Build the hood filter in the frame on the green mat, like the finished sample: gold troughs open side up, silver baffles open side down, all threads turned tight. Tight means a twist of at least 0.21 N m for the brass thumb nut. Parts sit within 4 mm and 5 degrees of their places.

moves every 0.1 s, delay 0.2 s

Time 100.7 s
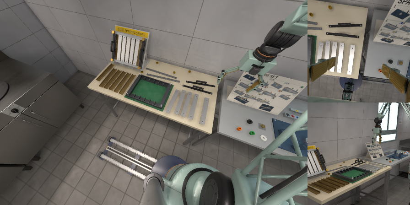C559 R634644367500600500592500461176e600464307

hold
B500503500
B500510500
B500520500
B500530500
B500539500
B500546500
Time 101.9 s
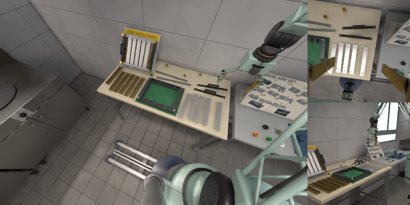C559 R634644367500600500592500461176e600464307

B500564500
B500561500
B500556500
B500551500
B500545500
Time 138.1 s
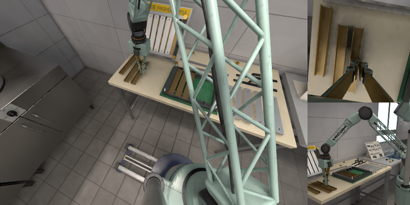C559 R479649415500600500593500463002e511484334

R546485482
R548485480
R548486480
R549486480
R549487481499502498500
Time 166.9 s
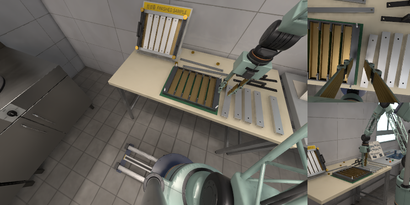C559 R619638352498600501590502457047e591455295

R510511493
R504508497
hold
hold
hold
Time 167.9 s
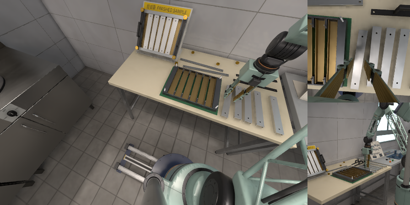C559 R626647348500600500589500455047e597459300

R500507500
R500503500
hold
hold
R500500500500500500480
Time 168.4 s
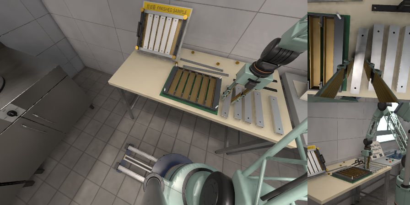C559 R626651348500600500589500455047e599461302

R500500500
hold
hold
hold
hold
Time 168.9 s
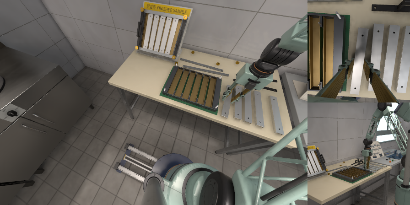C559 R626651348500600500589500455039e599461302

R499490500
R498480501
R492469505
R485465510
R476466515499498500500
R471472519500497501500
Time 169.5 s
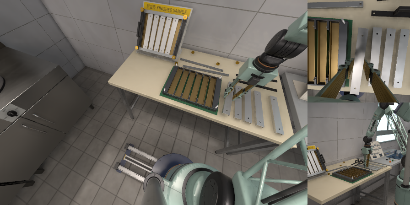C559 R623639351501600500589499455039e592455295

R465484524500497501500
R461495525500497501500
R461506526500497501500
R465511523501497502500
R473517517
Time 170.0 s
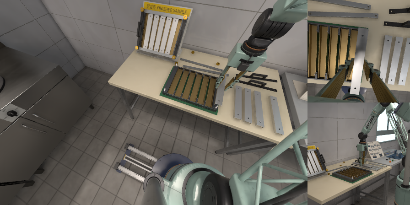C559 R604632363502600498591497460039e579453297

R482520511
R491518506
R497514502
R500507500
R500503500
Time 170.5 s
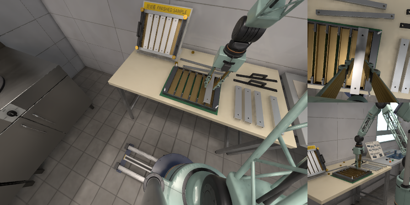C559 R596641368500600499592499461039e577458306

hold
hold
R500501500
R500502500
R500504500
R500504500
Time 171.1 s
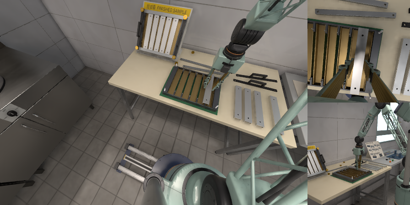C559 R596642368500600500592500461039e577458307

R500505500
R500505499
R500505500
R500505500
R500504500500500500510
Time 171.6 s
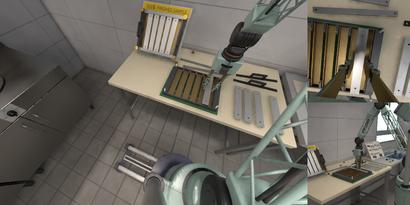C559 R596645368500600500592500461039e578460309

R500502500500500500507
hold
hold
hold
hold
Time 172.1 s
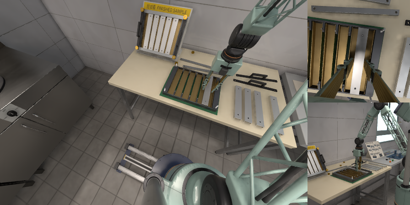C559 R596646368500600500592500461047e578460310

R501489500
R505479498
R519476491
R534483484
R544489480500499500500
R547493478500498500500
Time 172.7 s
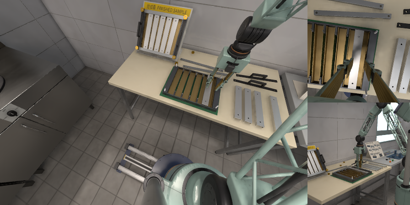C559 R603638365500600500592500461047e581456301

R549498478499498499500
R549501478
R548504479
R545507479
R539509482
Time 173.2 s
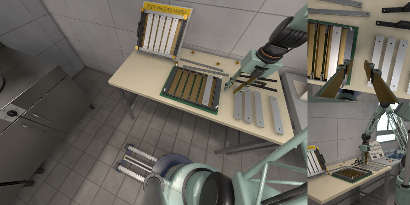C559 R629636353499600501593502463047e595455294

R532510486
R521512491
R511512495
R504508498
R501503499
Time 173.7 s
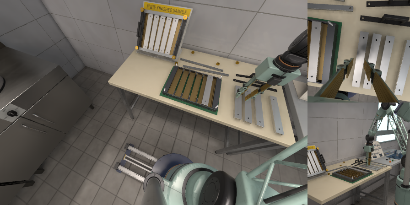C559 R644642346499600500593501463047e605459294

hold
hold
R500507500
R500514500
R501517500
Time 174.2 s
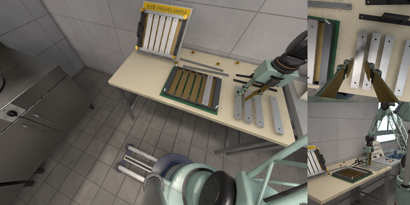C559 R644644346500600500593500463047e606460296

R500514499
R500511500
R500507500
R500503500
hold
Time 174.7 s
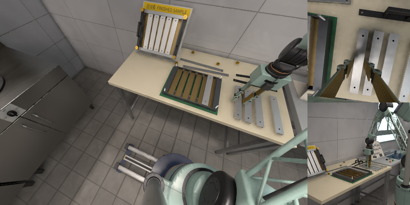C559 R644651346500600500593500463047e609463300

hold
R500500500500500500479
hold
hold
hold
hold
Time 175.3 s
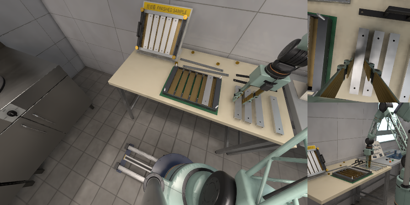C559 R644651346500600500593500463040e609463300

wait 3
R497489501
R491478503
R477472509
R464474517
R456474520499501501500
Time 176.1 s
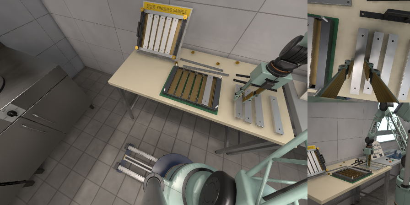C559 R641645347501600500593499463039e603459296

R454475521500502501500
R452481521
R450488522
R449495523
R448500523
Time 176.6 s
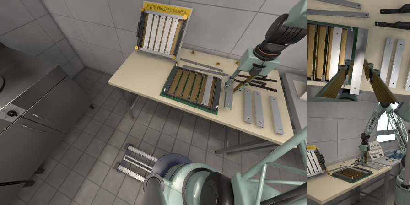C559 R617633358503600500592497461039e584453295

R448505523
R449507523
R450508523
R451508522501500503500
R457510519
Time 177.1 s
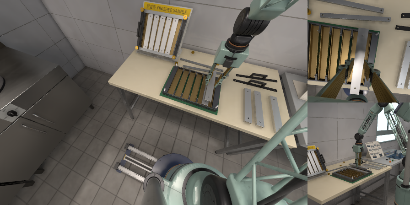C559 R590634370503600499592497461039e570455303

R466512515
R480513509
R492513504
R499510501
R500505501
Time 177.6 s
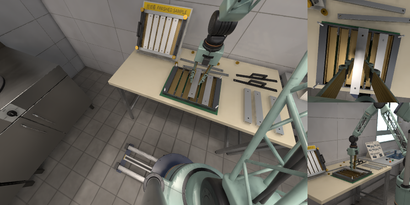C559 R572640378502600499592498461039e563459311

hold
hold
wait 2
R500501500
R500502500
R500504500
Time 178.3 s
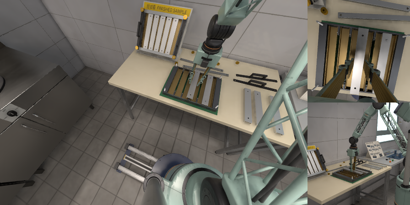C559 R572642378500600500592500461039e564460312

R500505499
R500505500
R500505500
R500505500
R500505500500500500510
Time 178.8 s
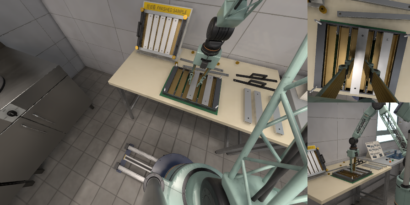C559 R572644378500600500592500461039e564461314

R500502500500500500507
hold
hold
hold
hold
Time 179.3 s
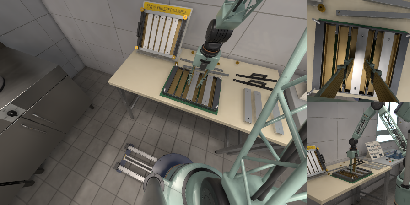C559 R572646378500600500592500461047e564462315

R502489499
R507478496
R523476489
R539483484
R548489479
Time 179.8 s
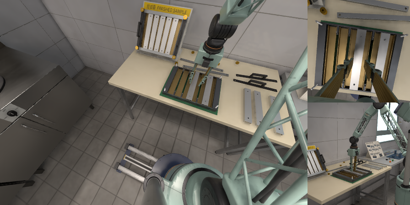C559 R576639376500600500592500461047e566458309

R550490477
R551493477499502499500
R552495477499503499500
R552497477499502498500
R552499477
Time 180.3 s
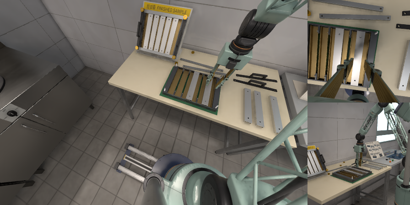C559 R603634365498600501591502459047e580454298

R552501477
R552503477
R551504477
R552506477
R552508477
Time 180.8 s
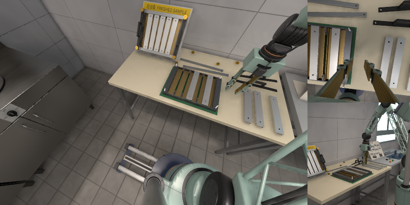C559 R630634352498600501591502459047e595455292

R549510478
R542511481
R535511485
R524512490
R513513494
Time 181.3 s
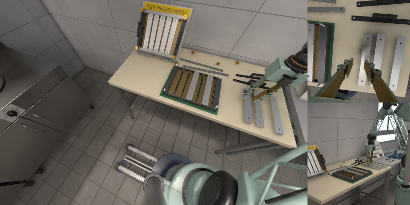C559 R654639342498600501591502459047e610459289

R505509498
hold
hold
hold
R500507500
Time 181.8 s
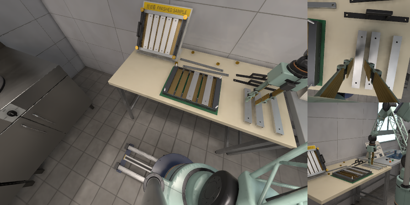C559 R658643340500600500591500459047e613461291

R500514499
R501517500
R500515500
R500511500
R500507500
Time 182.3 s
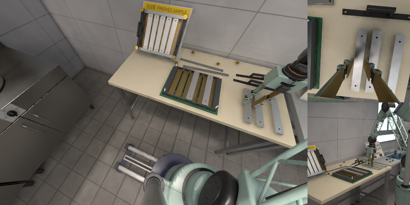C559 R658649340500600500591500459047e616464295

R500503499
hold
R500500500
R500500500500500500479
R500500500
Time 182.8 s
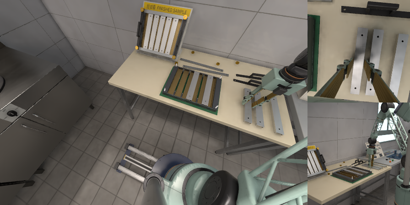C559 R658651340500600500591500459047e617465296

hold
hold
hold
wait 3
R497490501
R492480504
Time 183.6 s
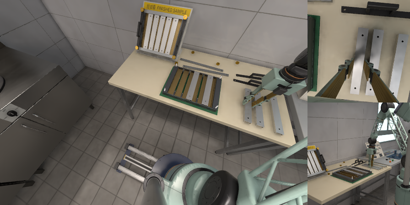C559 R658651340500600500591500459039e617465296

R478476509
R465481516
R456483519
R454483521
R453484521500499502500
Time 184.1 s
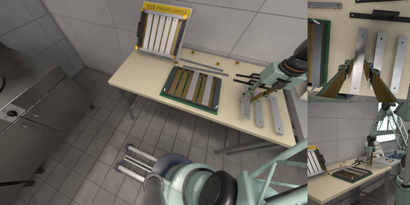C559 R646642345502600500591498459039e604458293

R453485521500498502500
R453485520
R453487521501499503500
R452492521
R452498521
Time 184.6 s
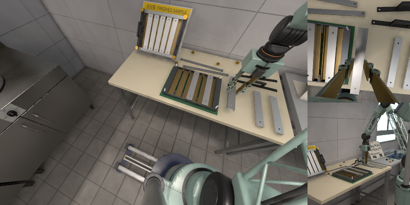C559 R621633356503600499592497460039e586453294

R451501521
R451502522
R451503522
R451504522
R451504522
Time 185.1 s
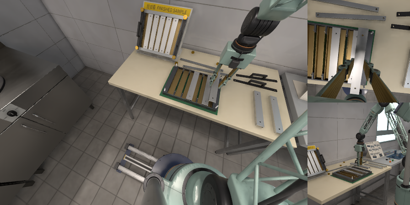C559 R595632367502600499592498460039e573454300

R452504522
R452504521
R451504522
R452504522
R454505521
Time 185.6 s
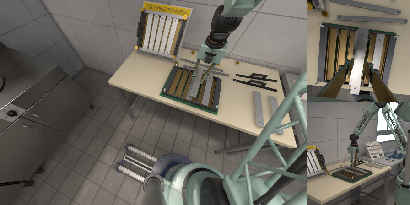C559 R569635379502600499592498460039e559457308

R461508517
R470511513
R482513508
R493513504
R499509501
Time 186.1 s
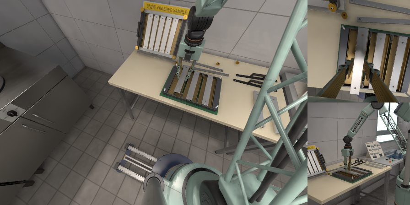C559 R549639388502600499592498461039e550462316

R500503500
hold
hold
R500500501
R500502501
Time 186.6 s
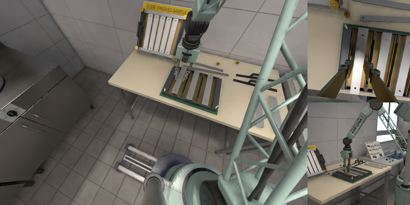C559 R548642388500600500592500461039e550463317

R500504501
R500505500
R500505500
R500505500
R500505500
